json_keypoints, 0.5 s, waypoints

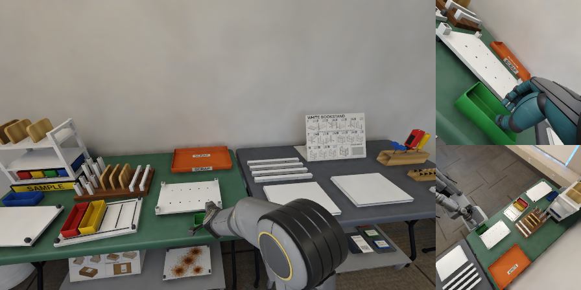R 491 124 821, 21 -1 -98, 98 -1 21, 17, tips 12 24 104, 18 54 105, 3 54 105. Base. Camera 29 148 1439, 85 -10 -52, -12 -99 0
{"arm": {"points": [466.1, 124.3, 938.0, 473.0, 123.7, 816.7, 509.6, 123.4, 824.6], "thumb": [12.5, 24.1, 104.1], "index": [17.7, 54.3, 105.4], "middle": [3.1, 54.1, 105.0]}, "base": [0.0, 0.0, 0.000]}

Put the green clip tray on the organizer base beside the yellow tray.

{"arm": {"points": [465.1, 122.4, 888.5, 471.0, 122.8, 767.2, 507.8, 122.5, 774.8], "thumb": [12.4, 23.9, 104.1], "index": [17.7, 54.0, 105.4], "middle": [3.1, 54.0, 105.0]}, "base": [-0.2, -0.2, 0.000]}
